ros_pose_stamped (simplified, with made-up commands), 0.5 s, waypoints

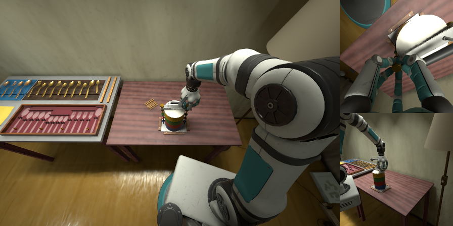R 462 250 239, 0 0 -100, 95 33 0, 22, tips 0 -19 147, 16 -11 146, 15 12 146, -5 18 146, -18 1 146. Base. Camera 8 211 847, 51 17 -84, 32 -95 0
pose: {position: {x: 0.4624, y: 0.2498, z: 0.2392}, orientation: {x: -0.581, y: -0.814, z: 0.001, w: 0.002}}
gripper: {position: 0.0215}
thumb: {thumb_x: 0.0000, thumb_y: -0.0186, thumb_z: 0.1465}
index: {index_x: 0.0159, index_y: -0.0108, index_z: 0.1464}
middle: {middle_x: 0.0152, middle_y: 0.0117, middle_z: 0.1463}
ring: {ring_x: -0.0049, ring_y: 0.0178, ring_z: 0.1462}
little: {little_x: -0.0179, little_y: 0.0015, little_z: 0.1463}
base: {forward: 0.0000, left: 0.0000, turn_left: 0.000}

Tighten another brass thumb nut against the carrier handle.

pose: {position: {x: 0.4620, y: 0.2497, z: 0.2392}, orientation: {x: -0.330, y: -0.944, z: -0.001, w: 0.000}}
gripper: {position: 0.0355}
thumb: {thumb_x: 0.0000, thumb_y: -0.0257, thumb_z: 0.1460}
index: {index_x: 0.0244, index_y: -0.0098, index_z: 0.1458}
middle: {middle_x: 0.0159, middle_y: 0.0192, middle_z: 0.1463}
ring: {ring_x: -0.0148, ring_y: 0.0221, ring_z: 0.1455}
little: {little_x: -0.0256, little_y: -0.0077, little_z: 0.1464}
